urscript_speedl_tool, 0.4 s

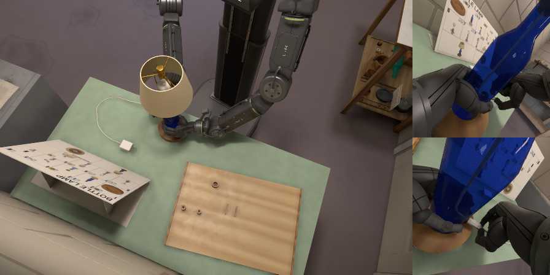R -163 1078 558, 2 100 -2, -77 1 -63, 0, tips 12 32 89, 15 46 93, 5 38 52, -9 36 47, -18 35 42. L -128 1060 524, -74 19 65, 66 1 75, 40, tips 13 -12 103, 17 -64 104, 3 -65 105, -11 -69 102, -23 -73 91. Base. Camera 1126, 2 92 39, 100 -2 0

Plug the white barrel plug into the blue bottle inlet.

speedl(in_tool([-0.014, 0.002, 0.000, 0.00, 0.00, 0.00]), a=5) # right
rq_move(253) # right
set_thumb([0.000, 0.000, 0.000]) # right
set_index([0.000, 0.000, 0.000]) # right
set_middle([0.000, 0.000, 0.000]) # right
set_ring([0.000, 0.000, 0.000]) # right
set_little([0.000, 0.000, 0.000]) # right
speedl(in_tool([0.002, 0.001, -0.005, 0.00, 0.00, 0.00]), a=5) # left
rq_move(175) # left
set_thumb([0.000, 0.000, 0.000]) # left
set_index([0.000, 0.000, 0.000]) # left
set_middle([0.000, 0.000, 0.000]) # left
set_ring([0.000, 0.000, 0.000]) # left
set_little([0.000, 0.000, 0.000]) # left
set_base([0.000, 0.000, 0.000])
